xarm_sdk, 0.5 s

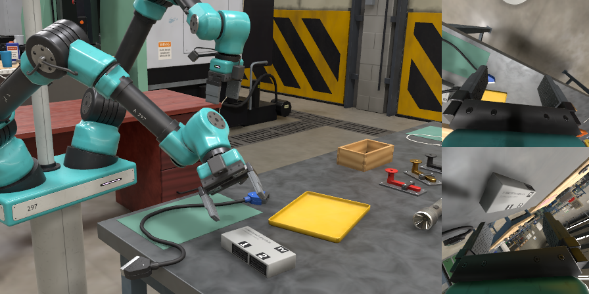R 860 -98 94, 72 -31 -62, 67 57 48, 94. L 572 201 238, -12 -4 -99, -15 99 -2, 94. Camera 1442 -842 487, -62 74 -28, 76 64 1
right.set_servo_cartesian([859.7, -98.2, 94.1, 142.6, 38.3, 105.4])
right.set_gripper_position(850)
left.set_servo_cartesian([572.4, 200.9, 238.1, -178.9, -7.4, -171.7])
left.set_gripper_position(850)

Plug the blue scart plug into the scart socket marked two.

right.set_servo_cartesian([869.7, -102.6, 92.8, 135.3, 7.8, 68.5])
left.set_servo_cartesian([645.8, 168.5, 174.2, -178.9, -13.0, -165.9])
